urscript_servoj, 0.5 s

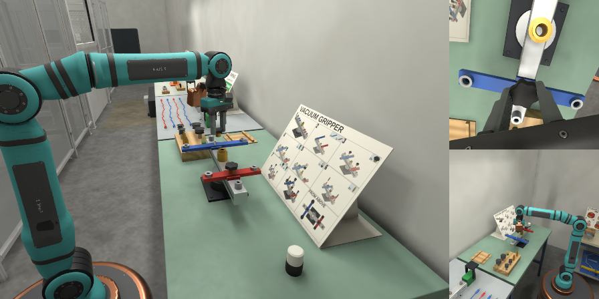R joints 10 -3 94 0 88 -102, 621 -99 191, 0 -1 -100, -100 -3 0, 33. Camera 90 -813 513, 56 72 -41, 78 -62 -2
servoj([0.1718, -0.0484, 1.6449, -0.0069, 1.5410, -1.7773])
rq_move(177)

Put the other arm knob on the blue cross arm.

servoj([0.1179, -0.0454, 1.6829, 0.0027, 1.5041, -1.8640])
rq_move(255)
